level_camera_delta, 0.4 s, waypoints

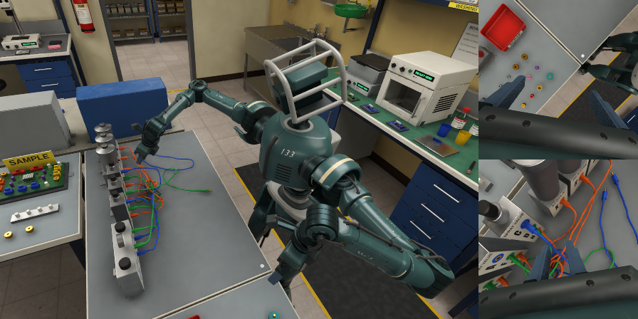R -406 770 951, -46 88 14, 28 -1 96, 27. L 139 648 393, -21 97 16, 59 -1 81, 110. Base. Camera 940, 2 62 78, 100 -3 0

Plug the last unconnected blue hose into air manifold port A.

R441525651501532501500 L500500500 B500500500
